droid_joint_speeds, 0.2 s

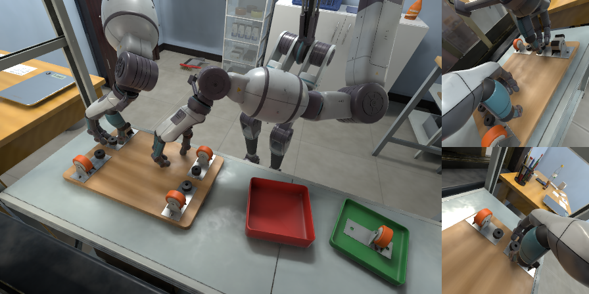R joints 103 25 -112 78 52 -80 126, 826 -166 759, 1 2 -100, 52 -85 -2, 28, tips 21 34 153, 34 83 154, 8 81 154. L joints 53 22 -47 98 16 -71 37, 731 16 747, 1 -1 -100, -98 20 -1, 40, tips 21 -30 152, 33 -89 154, 9 -92 154. Torso joints 477. Base. Camera 1033 414 1253, -58 -43 -69, -65 76 7

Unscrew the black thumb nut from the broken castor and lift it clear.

[-0.21, -0.44, 0.39, -0.92, 0.71, -0.91, 1.08, 0.76, 0.001, 0.005, -0.001, 0.000, 0.000, 0.000, 0.000, 0.000, 0.000, 0.01, 0.00, 0.00, 0.01, 0.00, -0.01, 0.00, 0.61, 0.000, 0.000, 0.000, 0.000, 0.000, 0.000, 0.000, 0.000, 0.000, -0.003, 0.000, 0.000, 0.00]
